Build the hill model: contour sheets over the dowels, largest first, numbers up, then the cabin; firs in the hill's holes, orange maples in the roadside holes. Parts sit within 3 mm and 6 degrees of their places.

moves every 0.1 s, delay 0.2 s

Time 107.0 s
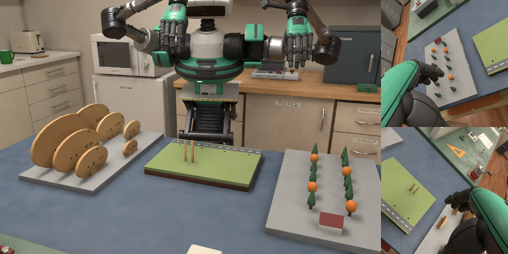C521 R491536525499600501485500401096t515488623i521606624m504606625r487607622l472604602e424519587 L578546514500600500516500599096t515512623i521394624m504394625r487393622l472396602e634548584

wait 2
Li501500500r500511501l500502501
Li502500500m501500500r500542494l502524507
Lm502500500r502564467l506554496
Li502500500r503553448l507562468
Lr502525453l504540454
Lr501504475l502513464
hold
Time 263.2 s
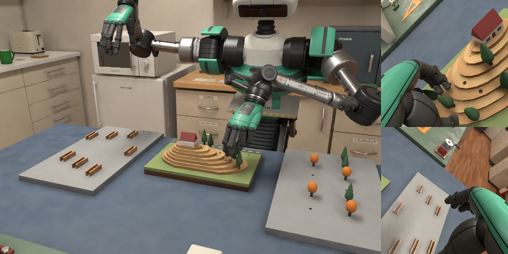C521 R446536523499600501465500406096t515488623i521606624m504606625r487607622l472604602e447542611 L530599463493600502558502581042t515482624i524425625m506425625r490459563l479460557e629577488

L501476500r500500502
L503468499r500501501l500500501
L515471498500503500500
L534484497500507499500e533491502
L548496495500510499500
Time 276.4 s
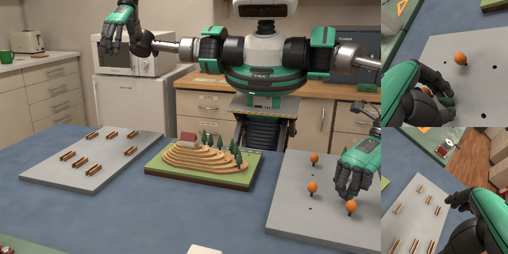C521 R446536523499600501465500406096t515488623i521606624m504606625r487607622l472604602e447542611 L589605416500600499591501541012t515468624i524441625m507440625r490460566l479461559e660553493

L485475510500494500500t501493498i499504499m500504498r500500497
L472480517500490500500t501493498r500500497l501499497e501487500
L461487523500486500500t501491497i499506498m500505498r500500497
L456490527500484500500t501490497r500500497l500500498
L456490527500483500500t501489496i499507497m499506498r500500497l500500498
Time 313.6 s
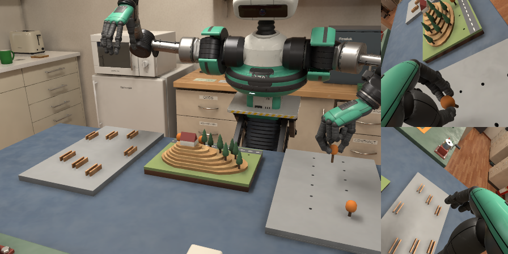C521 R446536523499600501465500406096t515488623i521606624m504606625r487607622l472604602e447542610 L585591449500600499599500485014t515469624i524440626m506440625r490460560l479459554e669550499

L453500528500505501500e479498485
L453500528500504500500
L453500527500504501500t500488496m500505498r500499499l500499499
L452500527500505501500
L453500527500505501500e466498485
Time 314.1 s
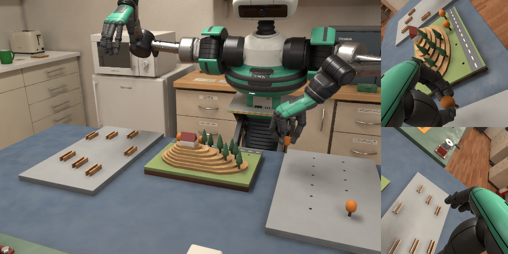C521 R446536523499600501465500406096t515488623i521606624m504606625r487607622l472604602e447542610 L559591465500600500597500477014t515469624i524440626m506440625r490459557l479459552e656550490

L453500528500505501500m500506498r499499499e464496486
L453500527500505501500e462497488
L455503526500504500500e461500490
L461505523500504501500e464501493
L477512514
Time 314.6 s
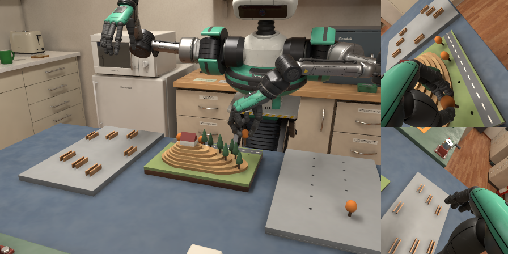C521 R446536523499600501465500406096t515488623i521606624m504606625r487607622l472604602e447542610 L533592480499600500595501467014t514469624i524440626m506439625r490458556l478458551e635548483

L492515505
L500511500
L501504500
L501501500
hold
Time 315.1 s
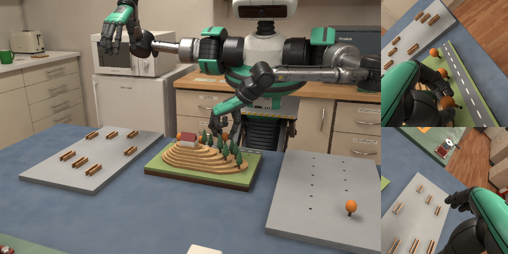C521 R446536523499600501465500406096t515488623i521606624m504606625r487607622l472604602e447542610 L524597485499600501594501465014t514469624i524440626m506439625r490458556l478458551e630551482

hold
hold
hold
L500502500501500500500
L500504500502500501500t502488496
L500504500
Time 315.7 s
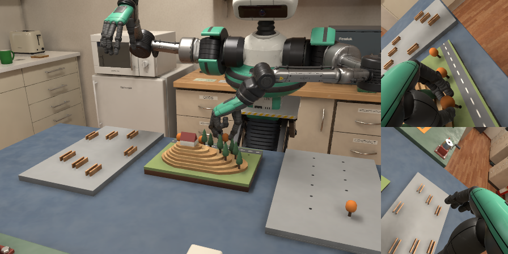C521 R446536523499600501465500406096t515488623i521606624m504606625r487607622l472604602e447542610 L524598485499600501594502465014t514469624i524440626m506439625r490458556l478458551e630551482

L500504499
L500504500
L500504501
L500504500
L500504500
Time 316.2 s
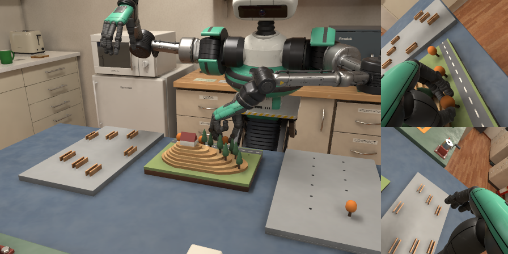C521 R446536523499600501465500406096t515488623i521606624m504606625r487607622l472604602e447542610 L524600485498600502594503465014t515469624i524440626m506439625r490458556l478458551e630553482

L500503500
L500502500
hold
hold
hold
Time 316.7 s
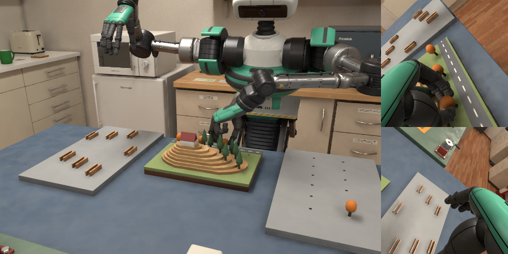C521 R446536523499600501465500406096t515488623i521606624m504606625r487607622l472604602e447542610 L524602485498600502594503465014t515469624i524440626m506439625r490458556l478458551e630554482

Lt501494499i499504499m500503499
Lt501500500i500501500m500501500
Lt500501500i500499500m500499500
Lt500501500i500498500m500498500
Lt500501500i500497500m500497500
Lt500502500i500497500m500497500
Lt500509500i500489500m500491500r500500503l500501502
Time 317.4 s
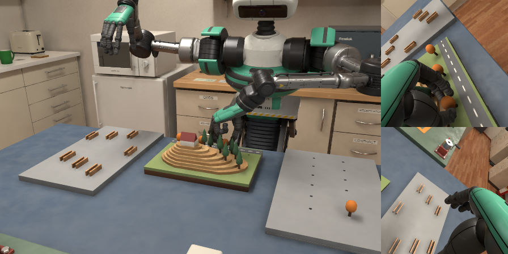C521 R446536523499600501465500406096t515488623i521606624m504606625r487607622l472604602e447542610 L524602485498600502594503465018t515471624i524438626m506438625r490458556l478458551e630554482

Lt500511500i500487499m500488500r500501504l501503503
Lt500508500m500490500r501503504l501502505
Li500495500r500501505l500501503
Li500499500l500500502
Lr500500504l500500502
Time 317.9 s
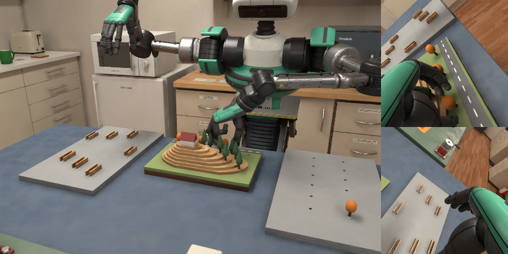C521 R446536523499600501465500406096t515488623i521606624m504606625r487607622l472604602e447542610 L524602485498600502594503465041t515481624i524425625m506425625r490460560l479461555e630554482

L500495501r500500502
L500486501r500500502l501500502
L502475498r500500502
L505466494500499500500l500500502e503483500
L512469484500497500500l500500501
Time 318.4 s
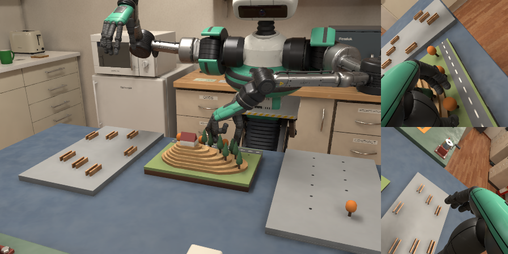C521 R446536523499600501465500406096t515488623i521606624m504606625r487607622l472604602e447542610 L524598485498600502594503465042t515481624i524425625m506425625r490460565l479461558e630552482

L523482470500495500500l500500501
L530494460500494500500
L533499455500494499500
L533500456500494499500e516499504
L532501457500493499500e516498505
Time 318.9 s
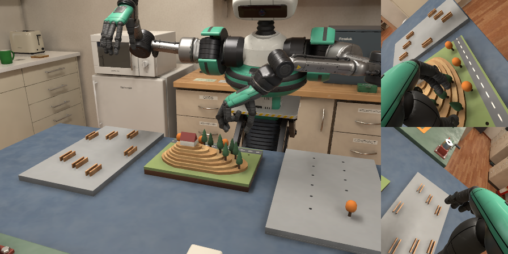C521 R446536523499600501465500406096t515488623i521606624m504606625r487607622l472604602e447542610 L535587470497600502596503472042t515481624i524425625m506424625r490460566l478461560e639549484

L532501457499493499500e513500504
L532502457499493499500e509502503
L532501456500493500500e506501502
L532500456500493500500e503500501
L532501456499494499500
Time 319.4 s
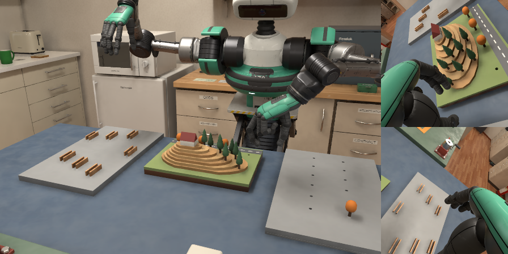C521 R446536523499600501465500406096t515488623i521606624m504606625r487607622l472604602e447542611 L553588446498600501599502485042t515481624i524425625m506424625r490460566l478461560e646549486

L532501456499494499500
L532501457499493499500
L532501457499493499500
L532501457499493500500
L530502457499493500500
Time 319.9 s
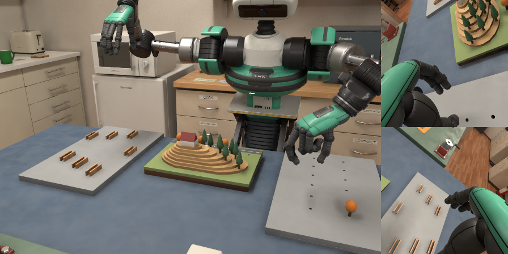C521 R446536523499600501465500406096t515488623i521606624m504606625r487607622l472604602e447542610 L571589422499600501600501498042t515481624i524425625m506424625r490460566l478461560e642550485

L525510464499495499500
L517524477499497499500
L509532488499498499500
L503528495
L500518499
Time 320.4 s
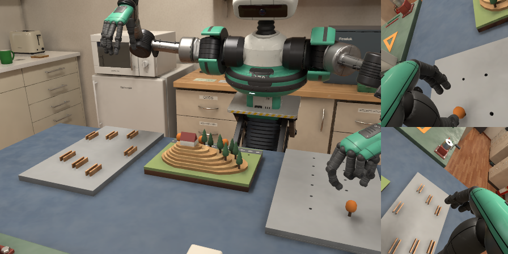C521 R446536523499600501465500406096t515488623i521606624m504606625r487607622l472604602e447542610 L584596404498600500600502507042t515481624i524425625m506424625r490460566l478461560e628551482

L499508500
hold
hold
hold
L501502501t500496500i500505500m500505500
